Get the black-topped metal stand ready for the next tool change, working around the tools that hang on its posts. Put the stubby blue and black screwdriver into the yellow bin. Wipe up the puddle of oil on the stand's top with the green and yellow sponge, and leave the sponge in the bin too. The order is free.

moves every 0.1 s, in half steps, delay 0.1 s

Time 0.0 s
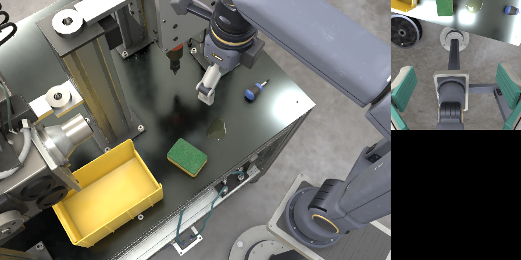C568 R515643328500600500559500581096e570597279

hold
R505508504499496502500
R509518513499490502496
R519534525496484505500
R528552538495476506493
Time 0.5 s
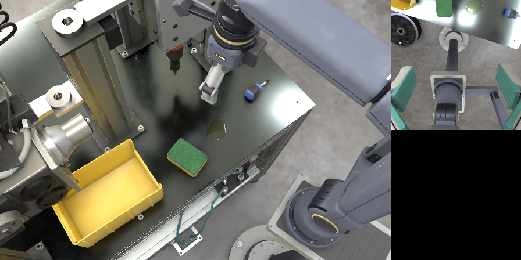C568 R516646330499600499554502584096e570597279

R534562545496470509500
R536566549496466509500
R538566550496466509494
R538566550497468512494
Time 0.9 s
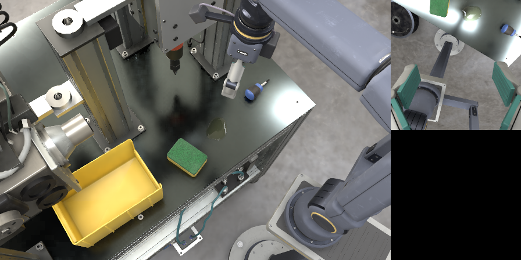C568 R524660340493599493533509594088e569597281

R536568549497468512500
R536568549499466511496
R537566547499466511500
R537566547498468513496
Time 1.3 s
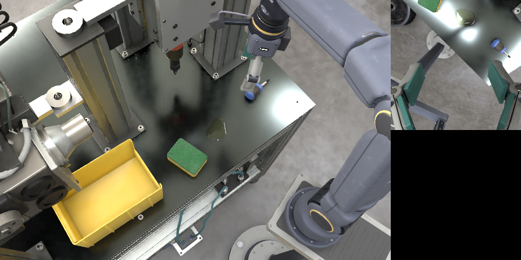C568 R532675351486598488507513599078e564598289

R536566549500468513500
R536568549500466513496
R536568549500468513500
R534568548502468514495
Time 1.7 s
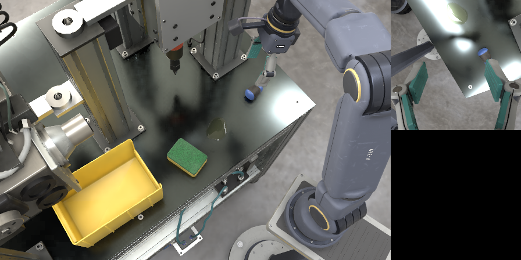C568 R540691362480596482481514597072e558602303

R534570548502468514500
R534570548502468514494
R534572548504468515500
R534572548504470515494
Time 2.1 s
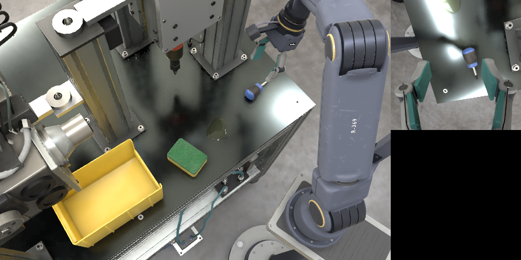C568 R548706373474594477456510589062e558610322

R531576542504472515500
R524580536504472515500
R515572525503478512500
R502554510504490506500
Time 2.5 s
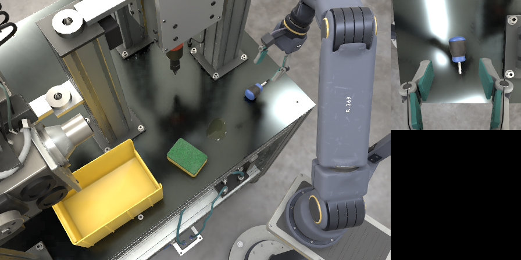C568 R555724382468591472437502578058e563624339

R497530501504496502500
R498510499
R500502500
hold
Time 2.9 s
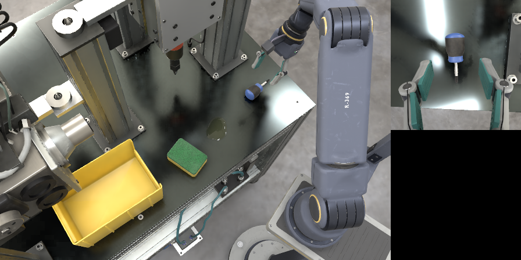C568 R554729382468590472435500576058e564629343

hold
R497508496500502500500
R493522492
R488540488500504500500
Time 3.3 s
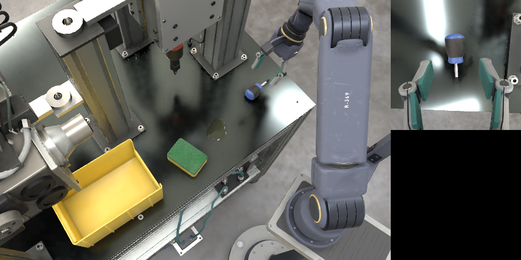C568 R554731382467590472435500576058e564629343

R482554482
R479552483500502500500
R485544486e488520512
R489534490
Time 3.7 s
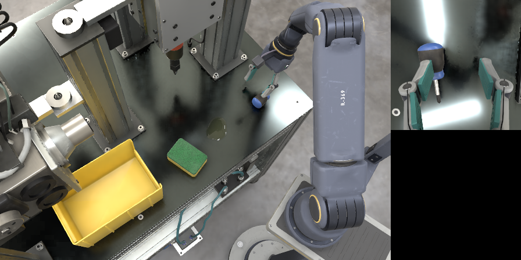C568 R550742378467590472437500577058e563633346

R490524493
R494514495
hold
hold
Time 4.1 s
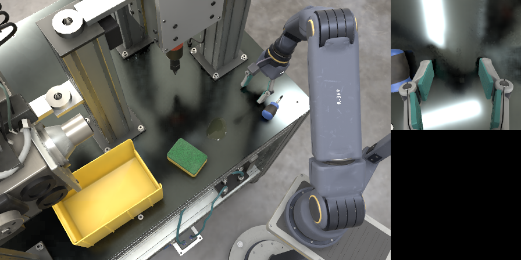C568 R548747377467590473437500577058e561636347

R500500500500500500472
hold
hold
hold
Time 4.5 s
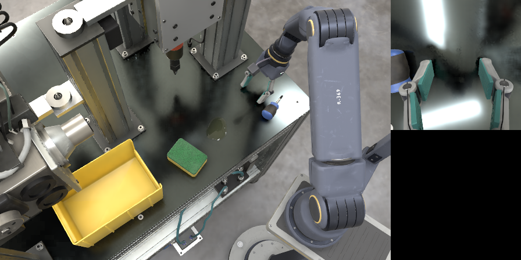C568 R548747377467590473437500577058e561636347

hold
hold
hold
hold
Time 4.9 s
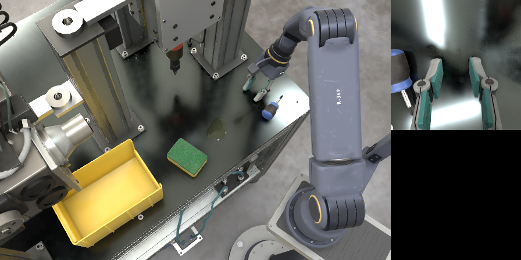C568 R548747377467590473437500577030e561636347

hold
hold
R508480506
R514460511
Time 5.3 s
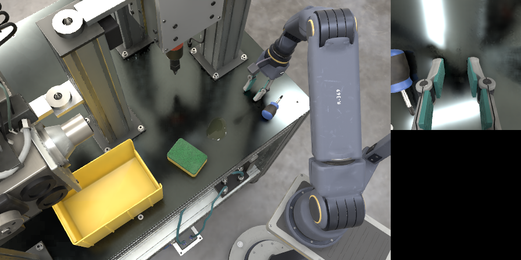C568 R549746377467590472437500577030e561636347

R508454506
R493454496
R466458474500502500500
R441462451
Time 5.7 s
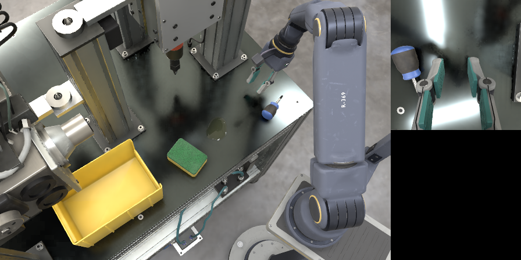C568 R549736377467590473437500578030e562630344

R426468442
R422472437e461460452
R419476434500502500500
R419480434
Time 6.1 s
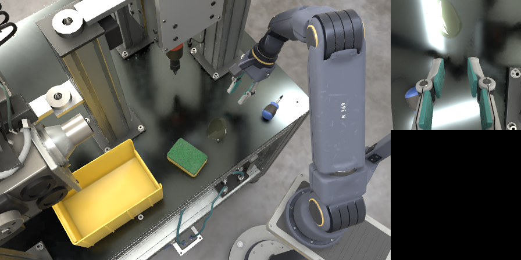C568 R532729364467591474438500578030e555620333

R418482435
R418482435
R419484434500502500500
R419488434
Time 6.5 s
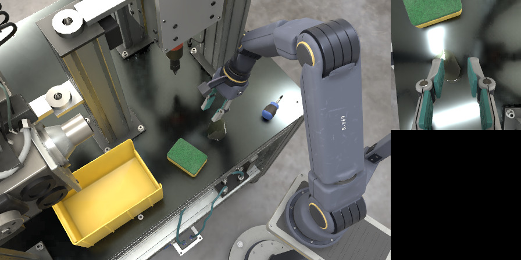C568 R514725349467591474439500579030e549614323

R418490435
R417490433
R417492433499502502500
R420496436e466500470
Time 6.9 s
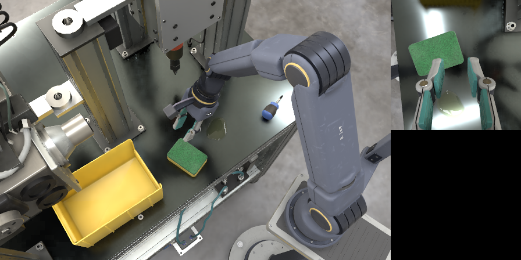C568 R495723334467591475439500580030e543611315

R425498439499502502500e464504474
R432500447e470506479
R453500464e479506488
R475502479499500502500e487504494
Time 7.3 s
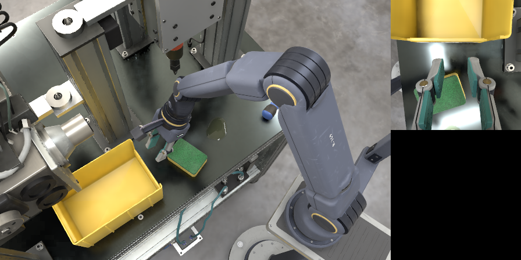C568 R479723322466591475440500580030e535611309

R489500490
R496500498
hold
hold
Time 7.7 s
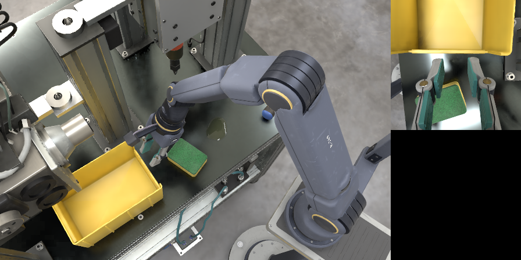C568 R477723320465590475441500580030e534612308

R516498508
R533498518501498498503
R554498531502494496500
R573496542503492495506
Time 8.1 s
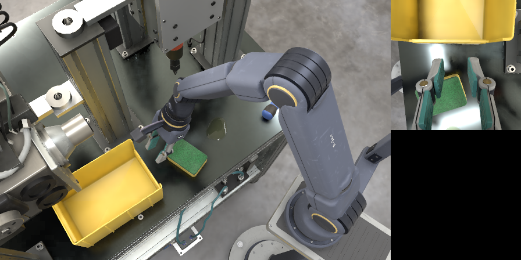C568 R482722323466591475439500580030e535611309

R585496548504492495500
R590496548503492495504
R591496551503492495500
R591496551504492493503
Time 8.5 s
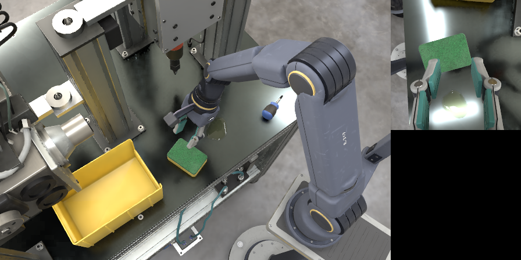C568 R501721333471592475435500576039e543609311

R591496551504492493500
R591496551504492493503
R590498553504492493500
R590498553503492495503
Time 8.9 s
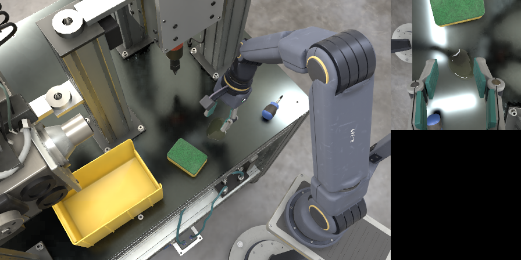C568 R522720345476594476430501572045e550608314

R591498551503492495500e517506520
R592500549504490493504
R589502550504490493500
R589504550503492495505
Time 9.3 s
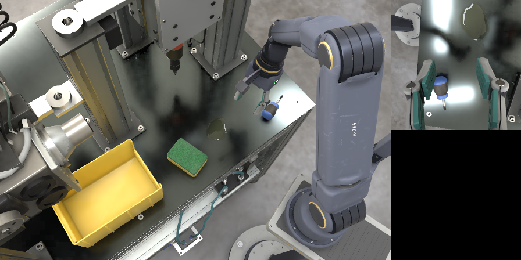C568 R542720356482595476426502567053e555609319

R586512547503492495500
R576520540503492495500
R549530522503496495500
R522534506502498496500
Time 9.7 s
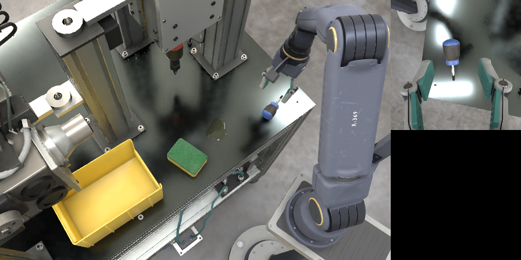C568 R560723365486596477422504562057e560613327

R506522501
hold
hold
hold
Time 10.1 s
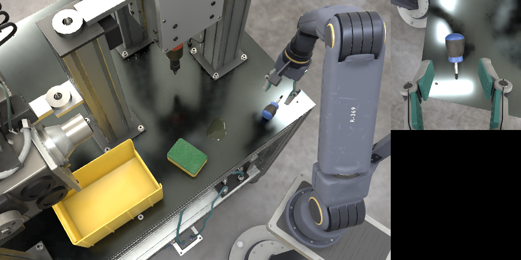C568 R561727365487597477422504562057e561616330

hold
R497516496
R495534491501500498500
R495552487
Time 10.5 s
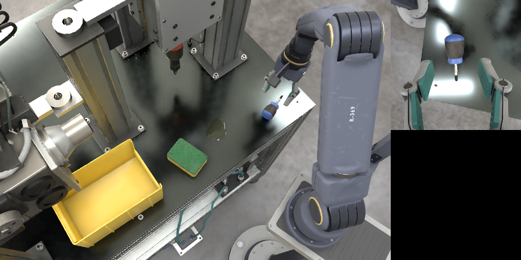C568 R561730365488597477422505562057e560616330

R494562484501498498500
R495558487e507526528
R495546488e517522524
R497532492e516516517
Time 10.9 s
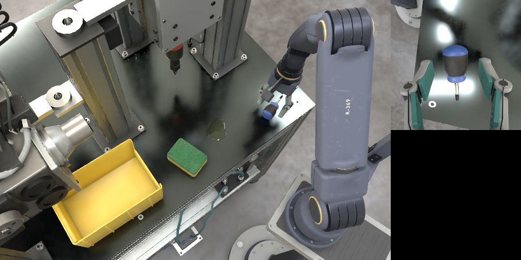C568 R560742361489597477421505561057e560622336

R498522495e512512512
R497512496
hold
R500500500
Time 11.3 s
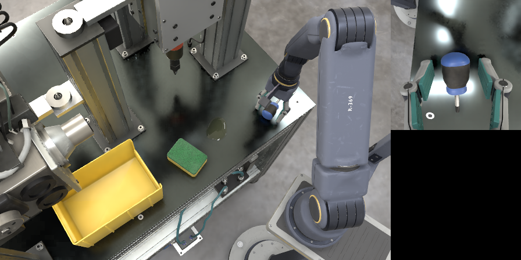C568 R559746360489597478421505561057e563625339

R500500500500500500473
hold
hold
hold
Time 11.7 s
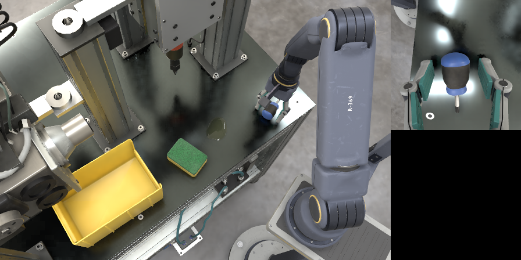C568 R559746360489597478421505561056e563625339

hold
hold
hold
hold
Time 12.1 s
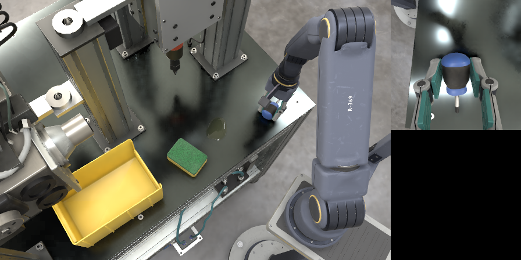C568 R559746360489597478421505561034e563625339

hold
R500500500500500500494
hold
hold
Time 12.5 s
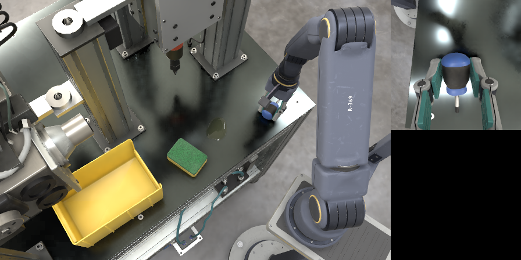C568 R559746360489597478421505561034e563625339

hold
hold
hold
R502480505
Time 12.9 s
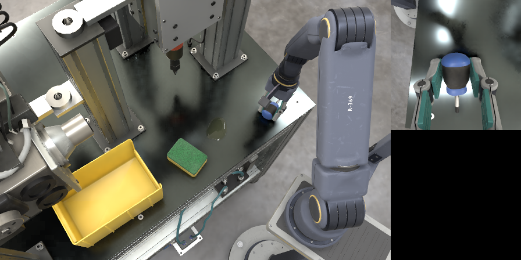C568 R559746360489597478421505561034e563625339

R505458509
R497448505
R484448497499502502500
R459450480498506504500
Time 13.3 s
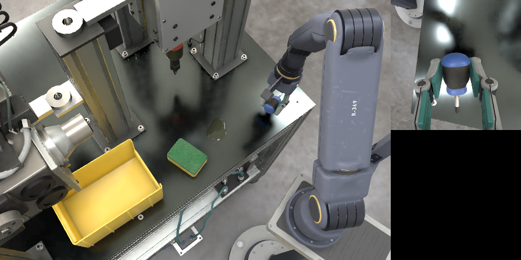C568 R558737361489597478421505562034e563620335

R433454463497508505500
R423460453497508505500
R418464449496508505500
R415468447496508505500
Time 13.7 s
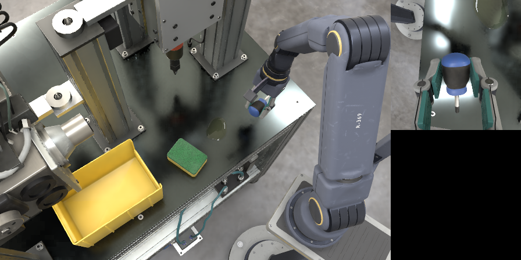C568 R544728353484596478425503566034e560612325

R415472447497508505500
R415476447497508505500
R413478446496508507500
R413482446495508506500e476490468
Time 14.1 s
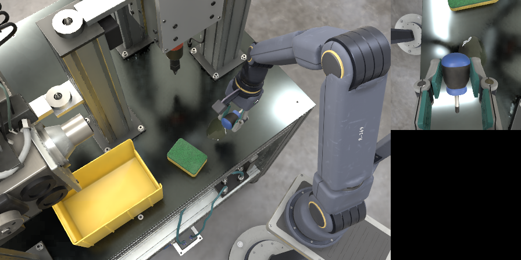C568 R525722341480595477429502571034e555607315

R413484446496508505500
R413486446496508505500
R412488448496510507500
R410492447497508505500
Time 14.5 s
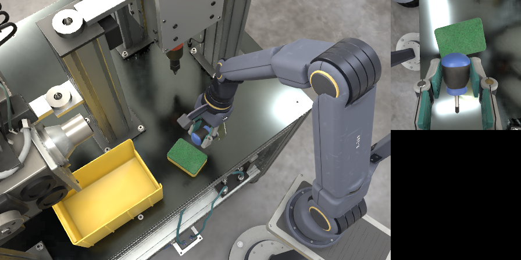C568 R505718329475594475434502575034e549606309

R413494446497508505500
R420498450496508505500
R429502459496506505500
R450502471498504504500
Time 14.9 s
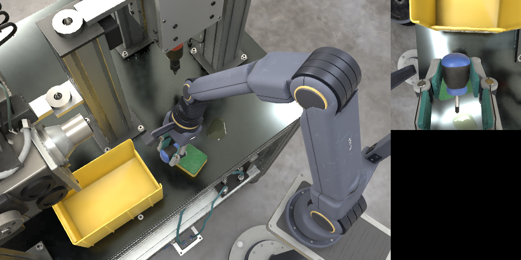C568 R487718318471592474438503579034e543607306

R472502484
R487502496499502502500
R496500500
hold
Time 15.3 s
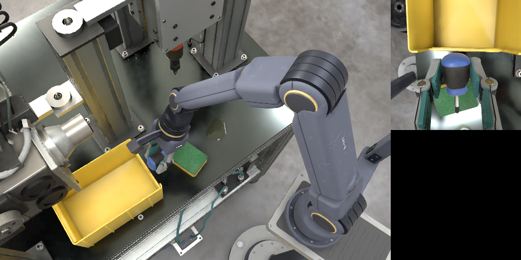C568 R481718315469592474440502580034e540608306

hold
R487502494
R470504483499502502500
R451510469499504502500
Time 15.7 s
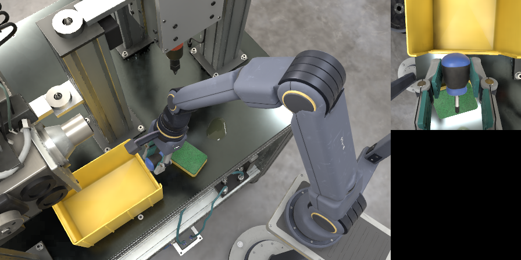C568 R479718313469592474440502580034e539608306

R433516459497506501500
R424522454496506503500
R421530452496506503500
R420540454496508503500
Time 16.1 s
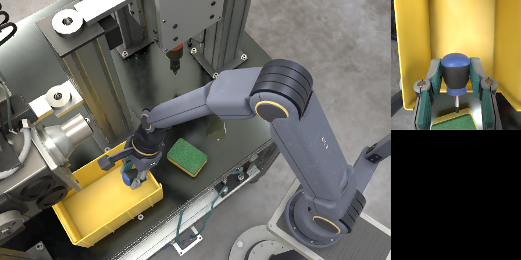C568 R464723304467591474443503582034e530613305

R423548458e433548487
R428554460499506502500
R433558463498506499500
R446554469
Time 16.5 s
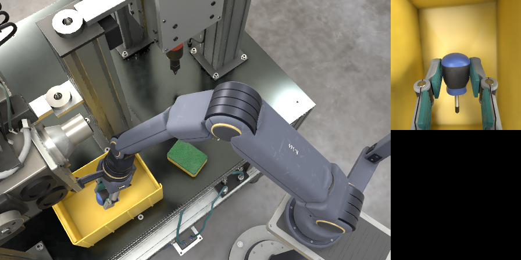C568 R447734295466590473447505585034e515623302

R462548477499502502500
R479538488
R491528496502502501518
R498516499
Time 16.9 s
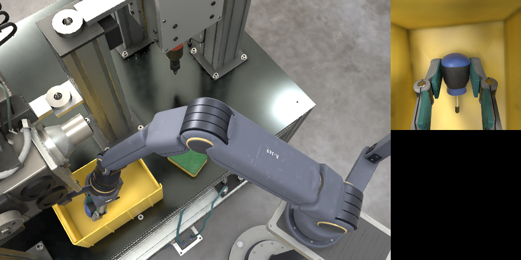C568 R440744291465590473448505585034e506633301

R501506498500500500500
hold
hold
hold
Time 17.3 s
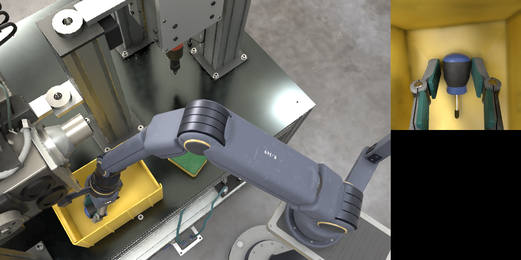C568 R440745290465590474448505585044e505635301

hold
hold
hold
hold
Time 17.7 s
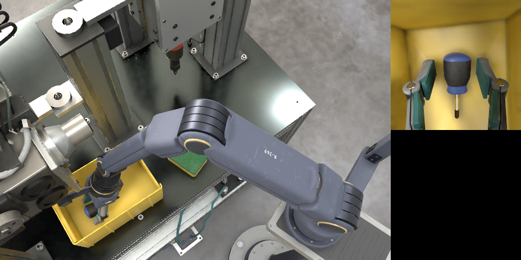C568 R440745290465590474448505585052e505635301

R507480508
R519456516500500500503
R536442526498506499503
R551438536495512497506
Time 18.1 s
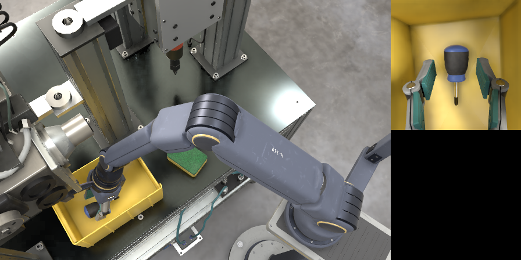C568 R443738293465590474449505586052e508631301

R565444545491522496500
R576456550491530491505
R576466550491532487500e550458493
R568474547492532485504e537466484
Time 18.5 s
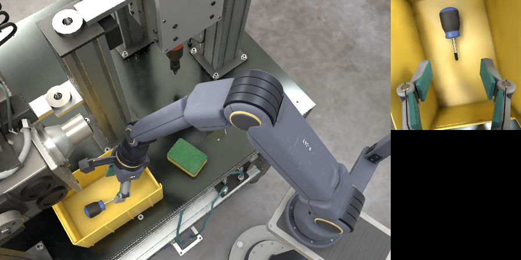C568 R458727303464590475466512593062e522618304

R561480543493534483500
R559484540494534481503
R555488538496534480500
R552490534499534479504
